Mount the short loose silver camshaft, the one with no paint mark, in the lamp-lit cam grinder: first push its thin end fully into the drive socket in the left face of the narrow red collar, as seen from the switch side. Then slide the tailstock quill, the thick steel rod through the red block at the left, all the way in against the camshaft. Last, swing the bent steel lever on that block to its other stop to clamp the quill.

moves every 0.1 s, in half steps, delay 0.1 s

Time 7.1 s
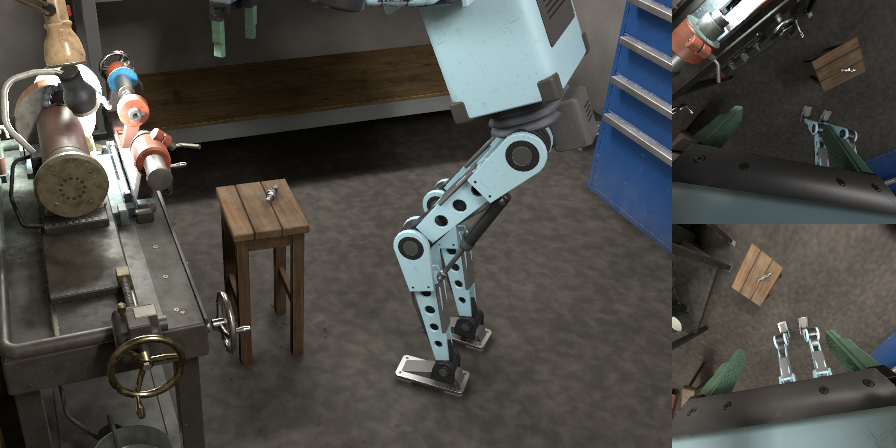C532 R505645754500600500543500590110e531608824 L454653659500600500541500591110e505601602

hold
L501502498
L502506494500496500500
L505516487500490500500
L507526481500484500500
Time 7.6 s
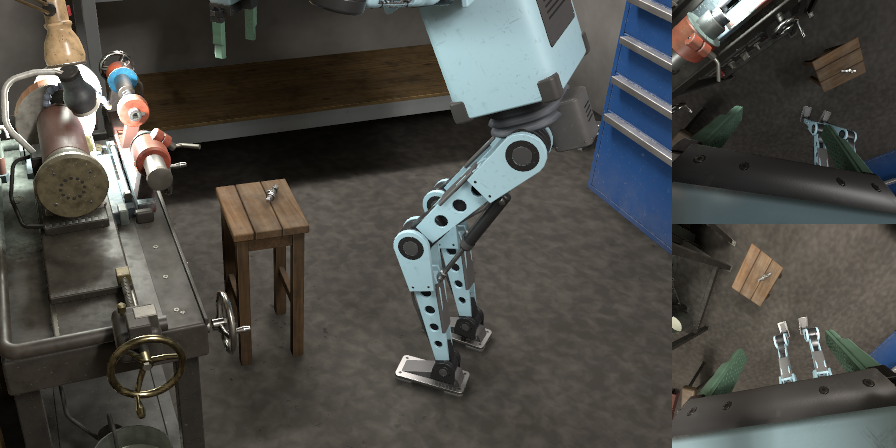C532 R505645754500600500543500590110e531608824 L454655658500600500538500592110e506604601

L510538482503478499500e512552483
L513548488503474499500e512564485
L516554497503474499500e508578490
L515560512503476499500
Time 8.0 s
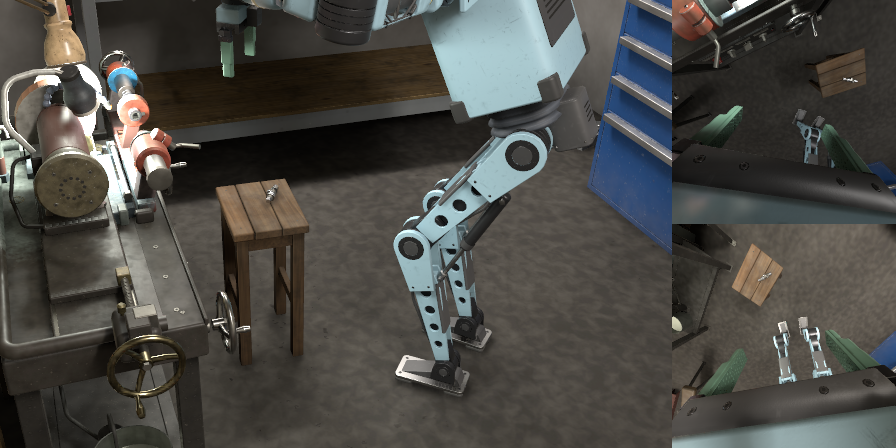C532 R505645754500600500543500590110e531608824 L457665655500600502521498598110e508618598

L513558528504478501500e495592509
L514552545504480501500e484614522
L511550565506482502500e472614537
L508540567505486504500e473584539
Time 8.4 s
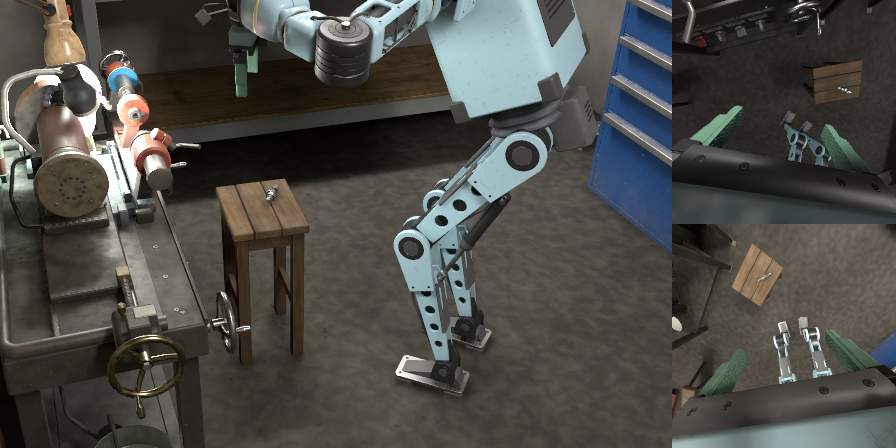C532 R505645754500600500543500590110e531608824 L460676664499600505506495600110e505637601

L505524563504490506500e476562538
L505516557502494505500e477550534
L505510546502496505500e482534527
L504506531e487520519
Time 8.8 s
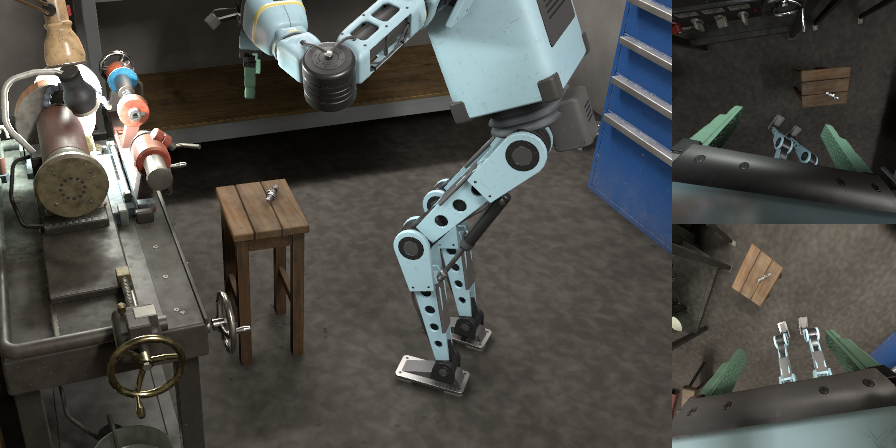C532 R505645754500600500543500590110e531608824 L461680677495600507501493600110e501649609

L499502515
hold
hold
hold
hold
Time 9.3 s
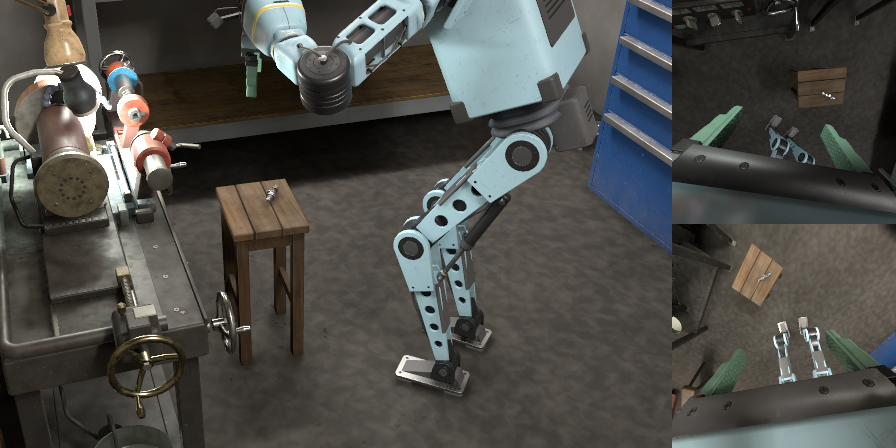C532 R505645754500600500543500590110e531608824 L461681679495600507501493600110e500650610

L502514513500492500460e496502505
L501532528500482500460e489506513
L500552542500472500460e481514525
L501568556499464497460e479538541
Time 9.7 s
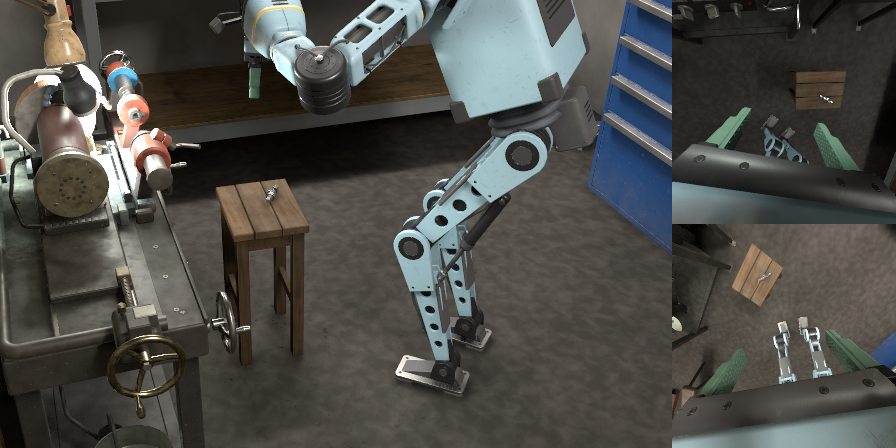C532 R505645754500600500543500590110e531608824 L461687684494600506488493599074e497651613

L502580566499458497474
L501588575499454497500
L502592577499452497500
L502592577499452497500
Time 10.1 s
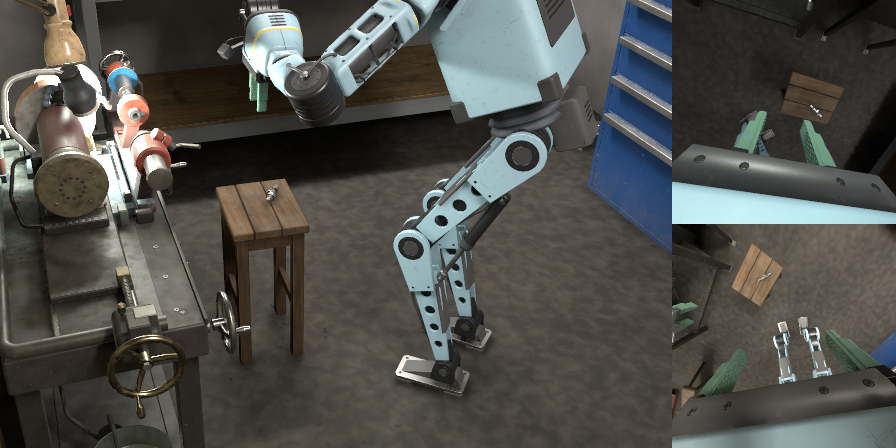C532 R505645754500600500543500590110e531608824 L462706699495600503456495590048e495666628

L503592575499452497500
L504592578499452497500
L504592578501452498500
L502592577501452498500
